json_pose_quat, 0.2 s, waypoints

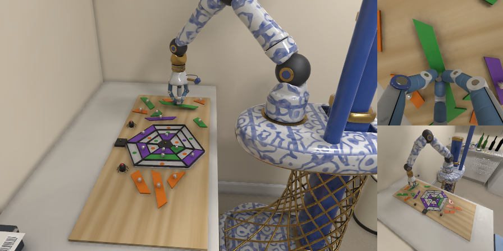R 466 -262 49, 0 0 -100, 75 66 0, 8, tips 0 -13 147, 9 6 147, -10 6 146. Base. Camera 348 993 675, 5 -86 -51, -100 -7 2
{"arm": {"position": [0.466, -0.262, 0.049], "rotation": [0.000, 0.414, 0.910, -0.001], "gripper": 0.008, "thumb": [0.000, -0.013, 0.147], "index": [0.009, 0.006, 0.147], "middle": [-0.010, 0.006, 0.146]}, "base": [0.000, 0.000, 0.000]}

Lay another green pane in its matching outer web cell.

{"arm": {"position": [0.458, -0.236, 0.068], "rotation": [0.000, 0.461, 0.887, -0.001], "gripper": 0.000, "thumb": [0.000, -0.006, 0.144], "index": [0.000, -0.001, 0.142], "middle": [-0.003, 0.002, 0.141]}, "base": [0.000, -0.001, 0.000]}
